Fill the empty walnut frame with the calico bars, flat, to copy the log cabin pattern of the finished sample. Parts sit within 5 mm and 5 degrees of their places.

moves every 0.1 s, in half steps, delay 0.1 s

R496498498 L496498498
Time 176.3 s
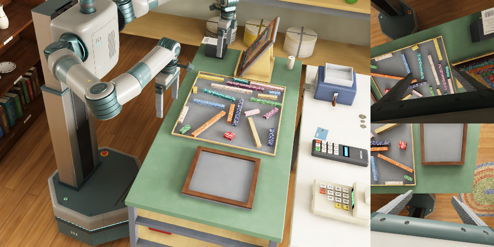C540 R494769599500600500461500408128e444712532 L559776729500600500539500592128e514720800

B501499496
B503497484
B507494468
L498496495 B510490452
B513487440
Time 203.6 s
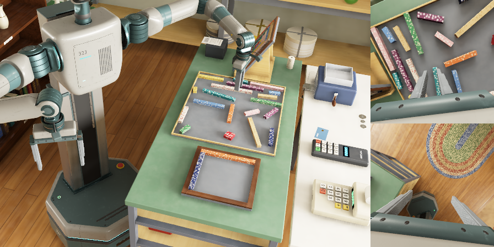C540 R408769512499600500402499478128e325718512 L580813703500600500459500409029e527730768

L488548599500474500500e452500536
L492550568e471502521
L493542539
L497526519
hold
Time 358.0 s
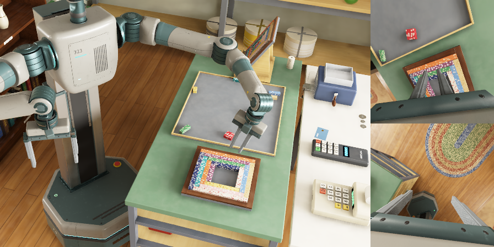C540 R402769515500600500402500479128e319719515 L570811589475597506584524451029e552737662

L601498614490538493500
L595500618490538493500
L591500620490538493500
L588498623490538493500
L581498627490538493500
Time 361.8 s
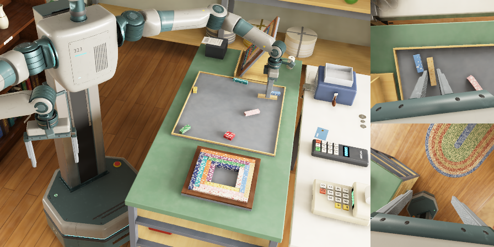C540 R402768515499600500402499479128e319718515 L621828708500600500486500401029e545736740

L497508501
hold
hold
hold
L498498499501500498471
hold
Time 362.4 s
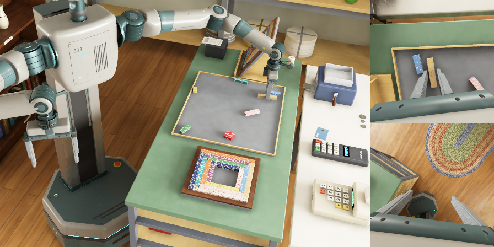C540 R402768515499600500402499479128e319718515 L621830708500600500486500401029e545737739

hold
hold
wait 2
L497482501
L496464498
L492442489
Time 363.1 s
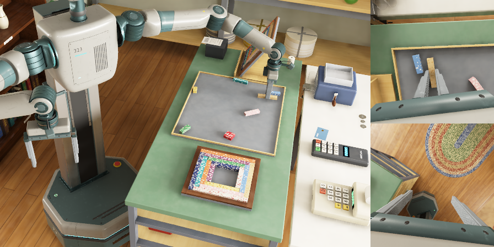C540 R402768515499600500402499479128e319718515 L621829708500600500486500401018e545737739

L486430475
L474426446497500501500
L461428417496502503500
L450440391495502504500
L443454379493502505500e514488478
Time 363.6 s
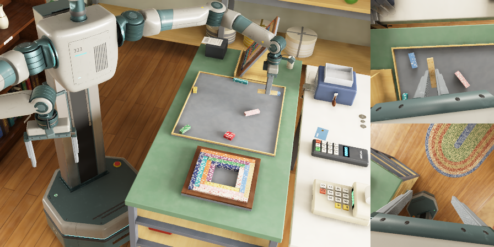C540 R402768515499600500402499479128e319718515 L617816699500600499485499401018e544734742

L438470370493502505500
L436482366493502505500
L436490365493502505500
L436494365491502504500
L436496365491502504500
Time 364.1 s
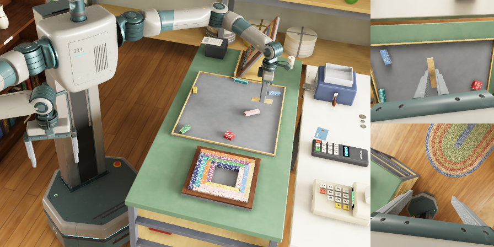C540 R402768515499600500402499479128e319718515 L605811672497600495484494401018e547732736

L436498365491502504500e522504439
L436498365491502504500e523504433
L436496365491502504500e525500425
L436496365491502504500
L436496365491504504500
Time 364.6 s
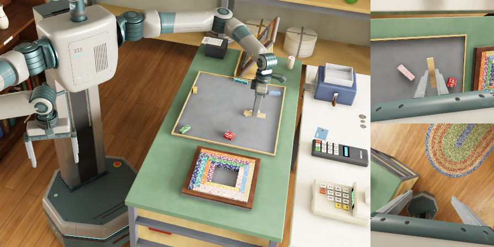C540 R402769515499600500402499479128e319718515 L593811644494599489483488402018e551733725

L436496365491504504500
L436498365491502504500
L436498365491502504500
L436498365491502504500
L436496365491502504500
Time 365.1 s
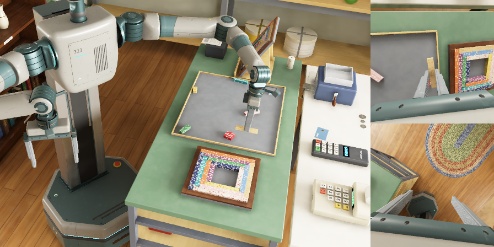C540 R402768515499600500402499479128e319718515 L581811617491598484482482403018e555735708

L438496365491502504500
L438496365491502504500
L438498365491502504500e495504390
L436500365492502503500e490504387
L438502365492502503500e485510385
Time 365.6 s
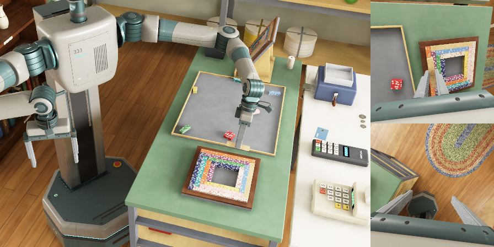C540 R402769515499600500402499479128e319718515 L569811589487597478481476405018e556737688

L437510367492502503500e478522384
L440518371491502504500e474524384
L445530382492502503500e470528391
L453538398492502503500
L464544426
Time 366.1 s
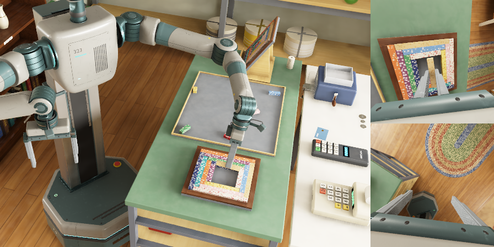C540 R402769515499600500402500479128e319718515 L558815562484595474480471406018e552740665

L475544452
L488532476
hold
hold
hold
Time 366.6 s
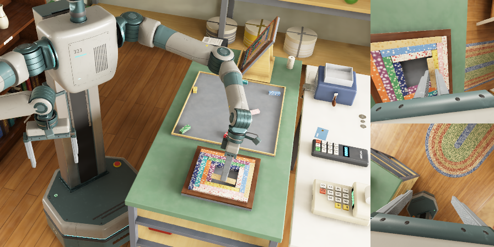C540 R402769515500600500402500479128e319718515 L554822553484595472480469407018e549745655

hold
hold
hold
L502498505
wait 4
L501500503496500489500
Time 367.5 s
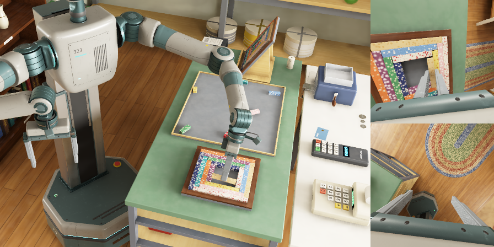C540 R402769515500600500402500479128e319718515 L554822554484595472480469407018e549745656

L501500503495500479500
L501500503492500471500
L501498503491500469500
L501506503494500477500
L498514504496500487500
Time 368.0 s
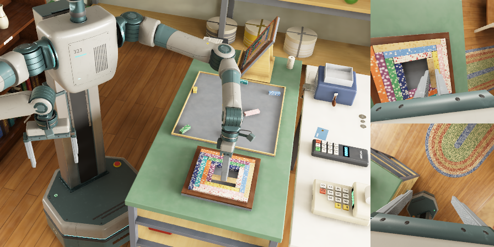C540 R402769515500600500402500479128e319718515 L555822554498595469475469408018e550743659

L495514502
L491510504
L494506504501500503500
L494504504501500507500
L497508501504500511500
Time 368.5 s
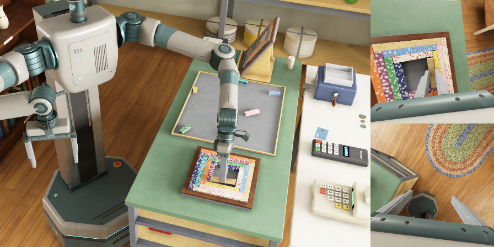C540 R402769515499600500402500479128e319718515 L554825554501595468474469408018e550744660

L499512502503500513500
L499514502503500513500
L501512503503500513500
hold
hold
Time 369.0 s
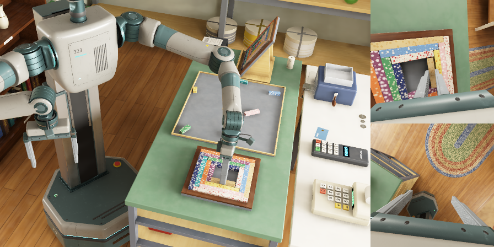C540 R402769515499600500402500479128e319718515 L554827554493595470477469408018e549746658

L499500502
hold
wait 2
L499498502500500500511
hold
hold
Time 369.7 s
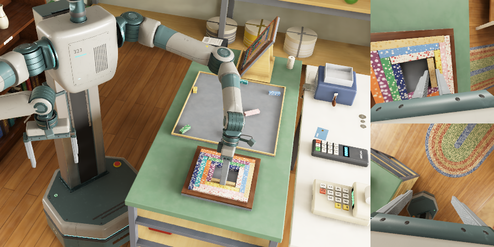C540 R402769515500600500402500479128e319718515 L554828554492595470477469408030e549747658

hold
L499496502
L496494494
L496492487
L496492487
L497494492
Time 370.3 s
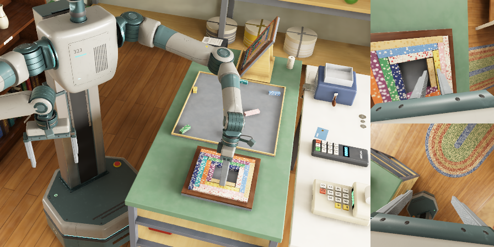C540 R402769515499600500402500479128e319718515 L554827552492595470477469408029e549747657

L500496504
L503494515
L508474524
L515450532
L527430552502496501500
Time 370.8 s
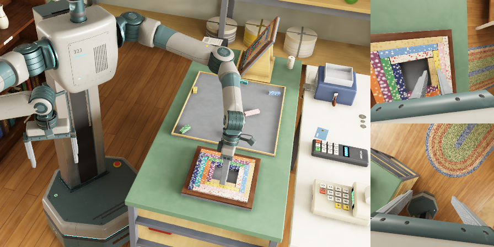C540 R402769515499600500402500479128e319718515 L554825554492595470477469408029e549746657

L542428575504492500500
L555436600508486502500
L562452617510482503500
L565466627512480504500e521468587
L565480632512480504500
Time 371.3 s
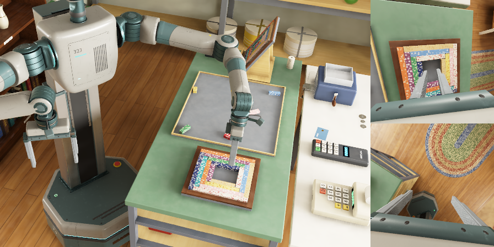C540 R402769515500600500402500479128e319718515 L564813571494596473485473405029e554739671

L564490634512480504500
L561496636513478502500
L558498637513478502500
L555498638513478502500
L553498639513478502500
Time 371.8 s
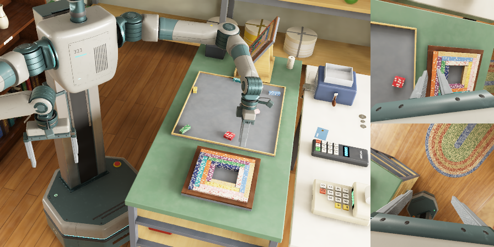C540 R402769515500600500402500479128e319718515 L576811598496598480500480402029e556735691

L550498640513480502500
L547500641513480500500
L547498641512480499500
L542500642512478499500
L540498642512478499500e483490581
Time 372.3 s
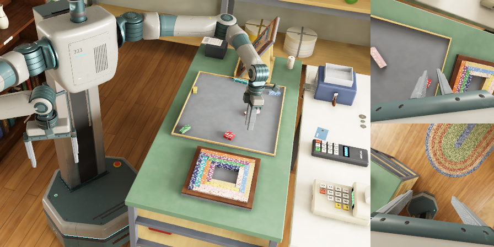C540 R402769515499600500402500479128e319718515 L586811626497599488514488402029e555734710

L538502642512478499500e482486580
L535506643512478499500
L532514644512478499500
L529522641512478499500
L524536629510480498500
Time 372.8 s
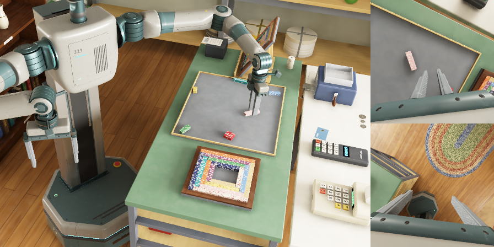C540 R402769515499600500402500479128e319719515 L594813655499600495529495405029e550732728

L520546611510482498500
L513550581
L508548551
L503532526
hold
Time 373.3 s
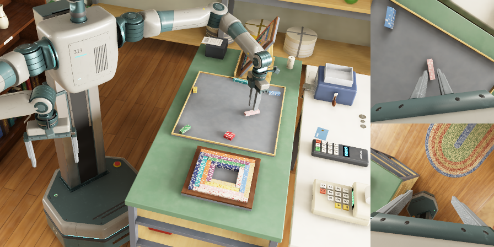C540 R402768515499600500402500479128e319719515 L597822673500600500538500408029e546734738

hold
hold
L497498501
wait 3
L496498498
hold
hold
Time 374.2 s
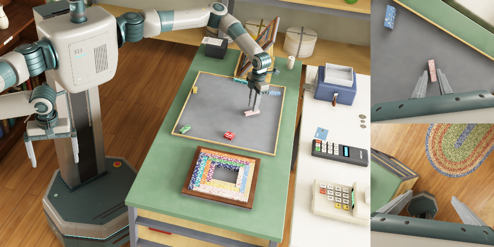C540 R402768515499600500402499479128e319719515 L597824674500600500538500408029e546734739

hold
hold
L497514501
L497528501
L497536501
L498530499
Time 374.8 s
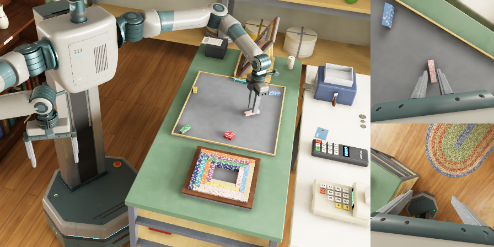C540 R402768515499600500402500479128e319719515 L597827674500600500538500408029e546734738

L498518499
hold
hold
L499498502
L499498502500500500471
hold
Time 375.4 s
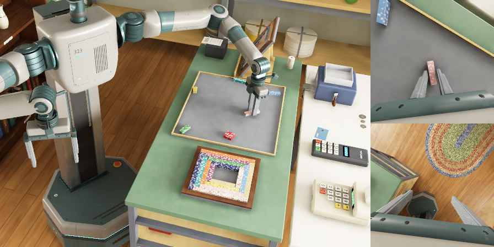C540 R402768515499600500402499479128e319719515 L597830674500600500538500408029e546736737

hold
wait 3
L497482501
L498464499
L500448496
L505444487
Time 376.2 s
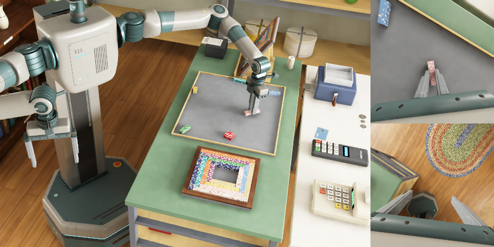C540 R402769515499600500402499479128e319719515 L597828674500600500538500408018e546735738

L513442471501510498500
L523442451500520496500
L529448434501532494500
L534454423501540494500e527488429
L534464416502546492500
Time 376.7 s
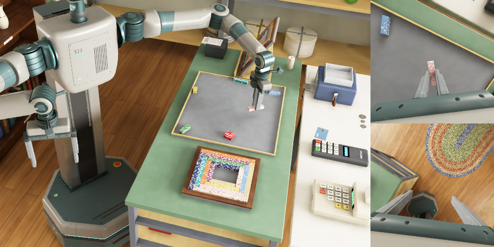C540 R402768515499600500402499479128e319719515 L600817667501600500530500405018e548733734

L533470413504548493500
L530478410502548492500
L527484406504548493500
L524490404504548493500
L519494404505548491500
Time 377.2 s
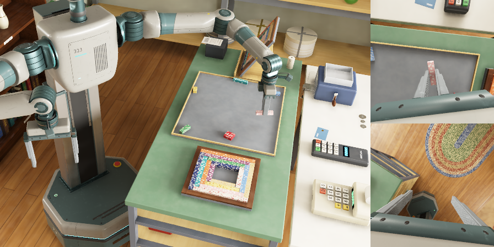C540 R402769515499600500402499479128e319718515 L607812650506600501498501400018e553732718

L513496403505548491500
L509498403505548491500
L505498402504548493500
L501498402505548494500
L493496402506548492500
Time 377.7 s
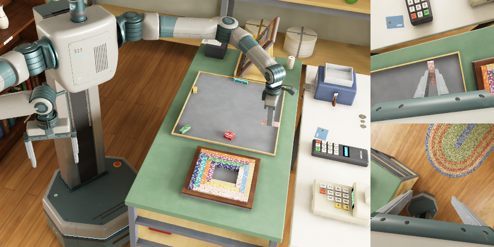C540 R402769515499600500402499479128e319718515 L611812630511599502465505407018e556733699

L486496403506548492500e497494413
L479496404506546492500
L474496406508546493500
L468496409508546493500
L462498411508548493500
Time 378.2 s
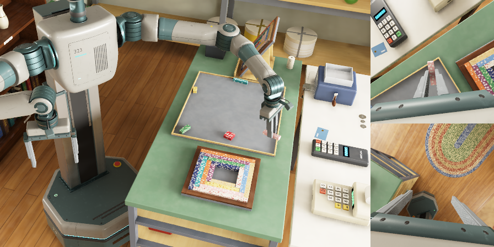C540 R402769515499600500402499479128e319718515 L609811610516599502436512424018e556732682

L456498415508548493500
L450498416510548494500
L444496420510548494500
L440498424510546494500
L436498427510546494500
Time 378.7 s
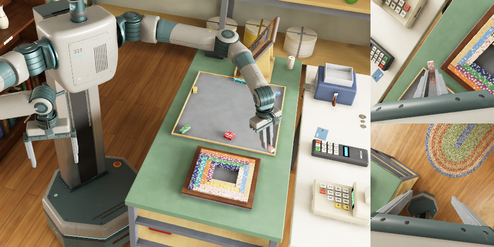C540 R402769515499600500402499479128e319718515 L601811592521598502415520450018e554732669

L432498432512546495500
L428500434512548495500
L426502438514546494500
L425506440514546494500
L422510442514546494500
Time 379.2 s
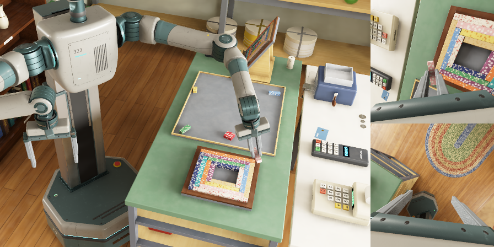C540 R402769515499600500402500479128e319718515 L587812578526596503405526482018e551732658

L422518447514546494500
L423524452513546496500
L429532459513542496500
L440536467511536496500
L457538478508524497500
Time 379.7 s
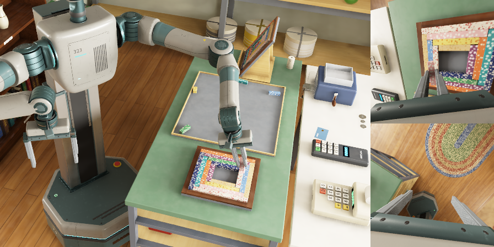C540 R402769515499600500402500479128e319718515 L572815566531595503406530516018e547733647

L471536487e484516469
L487524495
hold
hold
hold
